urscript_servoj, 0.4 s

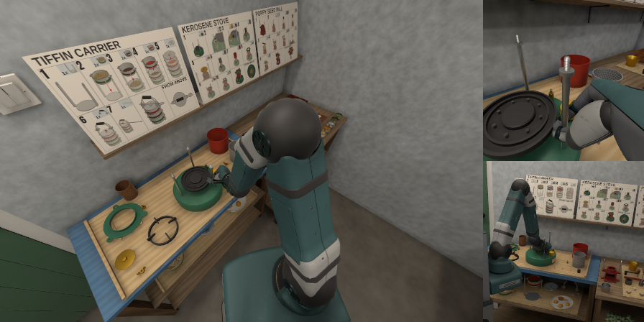R joints -23 22 141 -35 54, 486 223 128, 18 61 -77, 96 -29 0, 0, tips 13 40 123, 17 49 124, 7 45 63. Torso joints 624. Base. Camera 17 162 773, 65 -10 -75, -15 -99 0
servoj([-0.4063, 0.3851, 2.4624, -0.6120, 0.9372])
rq_move(255)
set_thumb([0.013, 0.040, 0.123])
set_index([0.017, 0.049, 0.124])
set_middle([0.007, 0.045, 0.063])
set_torso([0.624])
set_base([0.000, 0.000, 0.0000])

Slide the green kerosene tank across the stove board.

servoj([-0.3988, 0.3789, 2.4726, -0.6133, 0.9333])
set_thumb([0.014, 0.044, 0.121])
set_index([0.018, 0.045, 0.123])
set_base([0.000, 0.000, 0.0001])
